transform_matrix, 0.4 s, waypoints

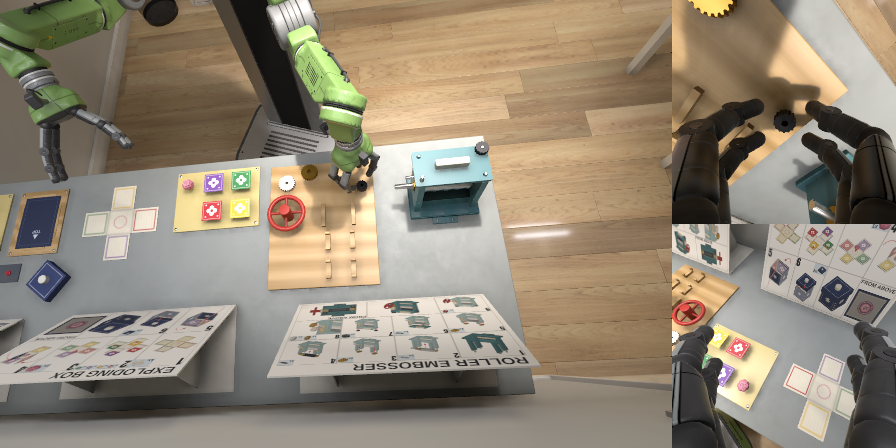R 567 -45 265, 55 56 -62, 74 -67 5, 126, tips 18 -74 147, 18 74 147, -18 74 147, -18 -74 147. L 365 448 56, 4 4 -100, -88 47 -2, 38, tips 18 27 146, 18 -26 146, -18 -27 147, -18 27 147. Base. Camera 762 633 918, -29 -21 -94, -31 94 -12
right matrix: 0.391 0.737 0.551 0.567 0.482 -0.674 0.559 -0.045 0.784 0.047 -0.619 0.265; gripper: 0.126; thumb: 0.018 -0.074 0.147; index: 0.018 0.074 0.147; middle: -0.018 0.074 0.147; ring: -0.018 -0.074 0.147
left matrix: -0.471 -0.881 0.040 0.365 -0.880 0.472 0.041 0.448 -0.055 -0.015 -0.998 0.056; gripper: 0.038; thumb: 0.018 0.027 0.146; index: 0.018 -0.026 0.146; middle: -0.018 -0.027 0.147; ring: -0.018 0.027 0.147
base: 0.000 0.000 0.000

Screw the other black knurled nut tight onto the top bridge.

right matrix: 0.390 0.737 0.552 0.566 0.483 -0.674 0.559 -0.045 0.784 0.049 -0.619 0.266
left matrix: -0.469 -0.883 0.000 0.364 -0.883 0.469 0.004 0.448 -0.004 0.002 -1.000 0.026; index: 0.018 -0.027 0.146
